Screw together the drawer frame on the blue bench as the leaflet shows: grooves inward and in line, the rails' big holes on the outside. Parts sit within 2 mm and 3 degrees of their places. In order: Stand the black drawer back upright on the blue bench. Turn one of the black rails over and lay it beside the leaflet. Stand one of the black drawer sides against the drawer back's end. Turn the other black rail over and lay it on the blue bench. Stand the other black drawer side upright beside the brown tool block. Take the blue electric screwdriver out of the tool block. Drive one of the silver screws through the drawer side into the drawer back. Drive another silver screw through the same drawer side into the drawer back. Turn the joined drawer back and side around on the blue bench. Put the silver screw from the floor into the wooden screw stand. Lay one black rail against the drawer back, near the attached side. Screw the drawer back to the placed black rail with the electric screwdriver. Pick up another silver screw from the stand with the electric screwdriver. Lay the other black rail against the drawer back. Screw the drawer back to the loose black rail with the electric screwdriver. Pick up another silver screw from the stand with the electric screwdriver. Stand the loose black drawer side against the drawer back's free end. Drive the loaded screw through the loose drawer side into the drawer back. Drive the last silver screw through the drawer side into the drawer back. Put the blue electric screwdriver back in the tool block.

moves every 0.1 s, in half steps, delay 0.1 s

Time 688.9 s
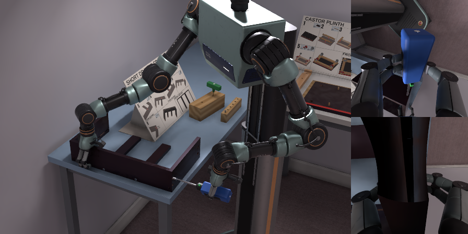C530 R412813692501600500455501411035t500473629i512526631m488526631e479731724 L535798631493592538459532415035t500532647i512479642m488479642e613737633

hold
L480496506
hold
L480494506
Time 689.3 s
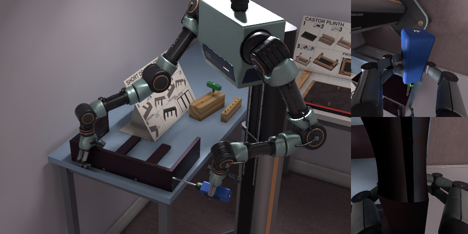C530 R412813692501600500455501411035t500473629i512526631m488526631e479731724 L535798631494592538459533415036t500532647i512479642m488480642e612738634

L480494506
Lt500455478i500529487m500529487
L480496506
L480496506
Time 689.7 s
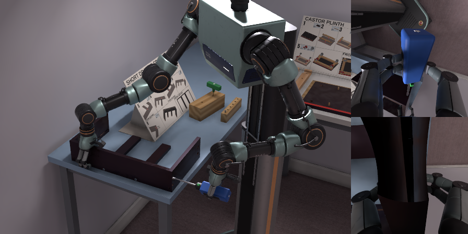C530 R412813692501600500455501411035t500473629i512526631m488526631e479731724 L534798631494592539459533415036t500532647i512479642m488480642e612738634

L480494504
L478494504
hold
L480494506
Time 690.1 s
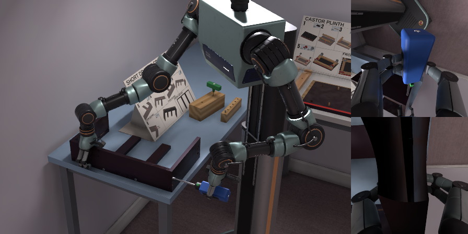C530 R412813692501600500455501411035t500473629i512526631m488526631e479731724 L534798631494592539459533415036t500532647i512479642m488480642e611738635

L480494506
hold
L480496506
L480496506
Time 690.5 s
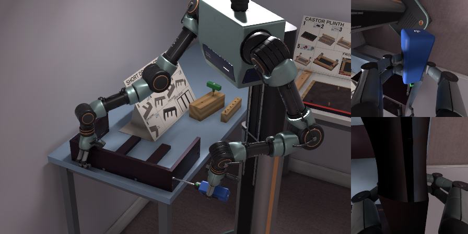C530 R412813692501600500455501411035t500473629i512526631m488526631e479731724 L533798632494592539459533415036t500532647i512479642m488480642e611739635

hold
L480494506
L480496506
L480496506
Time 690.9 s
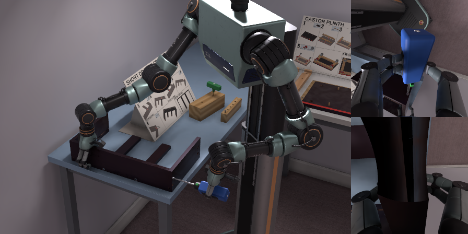C530 R412813692501600500455501411035t500473629i512526631m488526631e479731724 L533798632494592539459533415036t500532647i512479642m488480642e610739635

Li500528488m500528488
L480494506
hold
L478494504
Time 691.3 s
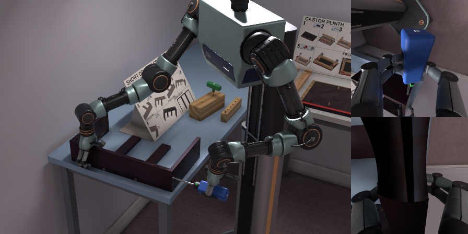C530 R412813692501600500455501411035t500473629i512526631m488526631e479731724 L533798632494592539460534415036t500532647i512479642m488480642e610739636

hold
hold
L480496506
L480496506
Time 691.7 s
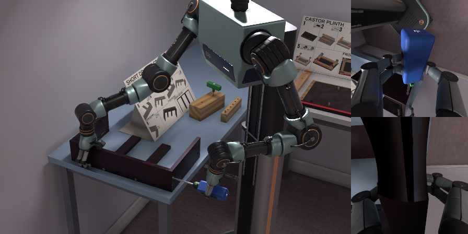C530 R412813692501600500455501411035t500473629i512526631m488526631e479731724 L532798632494592539459534415036t500532647i512479642m488479642e609740636

hold
L480494504
L480496506
L480496506
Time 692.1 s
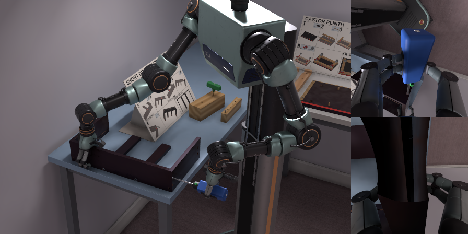C530 R412813692501600500455501411035t500473629i512526631m488526631e479731724 L532798632494592539459534415036t500532647i512479642m488479642e609740637

hold
L478494504
hold
hold
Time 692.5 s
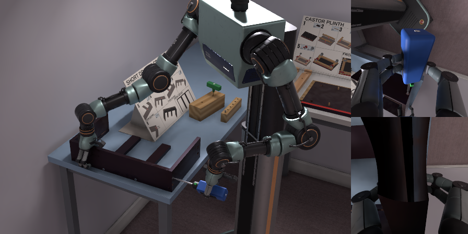C530 R412813692501600500455501411035t500473629i512526631m488526631e479731724 L531798633494592539460534415036t500532647i512479642m488479642e608740637

L480496506
L480496506
L478494506
hold
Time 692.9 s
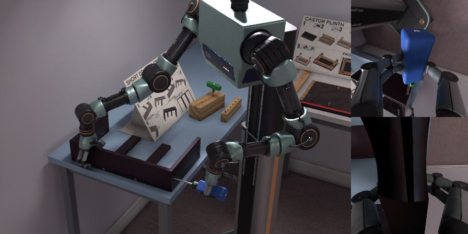C530 R412813692501600500455501411035t500473629i512526631m488526631e479731724 L531798633494592540460534415036t500532647i512479642m488479642e608740637

Lt500454475i500525492m500525492
hold
L478496506
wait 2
L482494502500500504500
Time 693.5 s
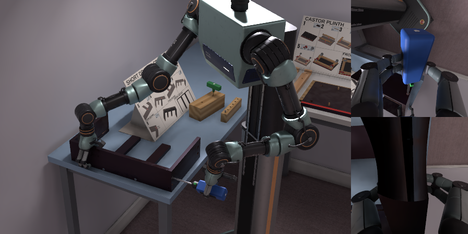C530 R412813692501600500455501411035t500473629i512526631m488526631e478731724 L531798633495592540460535415036t500531647i512478643m488479643e607740638

L486494500508500500500
L488496496512500498500
L490498498512500498500
L490498500510500496500t500457477i500529490m500529489
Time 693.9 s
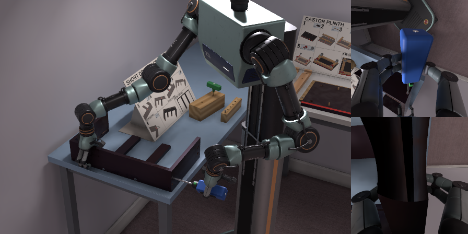C530 R411813692501600500455501411035t500473629i512526631m488526631e479731724 L531798632497588547461542418036t500530646i512477644m488477644e607741632

L490496502506500498500
L490496502502500500500t500459478i500531488m500531487
hold
hold
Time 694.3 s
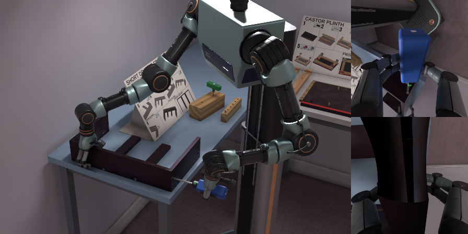C530 R411813692501600500455500411035t500473629i512526631m488526631e479731724 L531798632499585552462548421035t500528646i512476645m488476645e605741628

L492498502504500500500
L492498500510500496500
L494498498
L498498498t500460480i500533486m500533486
